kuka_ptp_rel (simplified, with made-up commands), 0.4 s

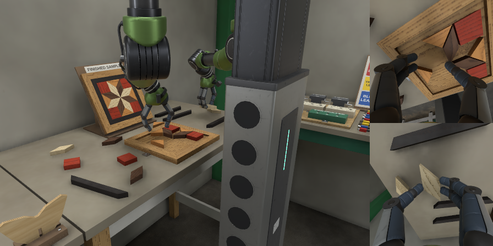R joints 28 -10 95 -39 -73 -102, 345 -436 70, 0 0 -100, 13 99 0, 31, tips 0 -24 146, 12 24 147, -12 24 147. L joints -37 -2 87 41 -83 89, 330 -58 70, 0 -1 -100, -55 -84 1, 54, tips 0 36 145, 12 -35 147, -12 -35 147. Torso joints 838. Base. Camera -352 642 426, 58 -74 -34, -79 -61 -1

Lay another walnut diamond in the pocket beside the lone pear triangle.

R: PTP_REL {A1 -12.51, A2 -9.37, A3 7.97, A4 5.65, A5 9.10, A6 -13.99}
R: GRIP(16.0)
L: PTP_REL {A1 11.08, A2 9.51, A3 -11.50, A4 -8.17, A5 -17.56, A6 -27.97}
L: GRIP(54.8)
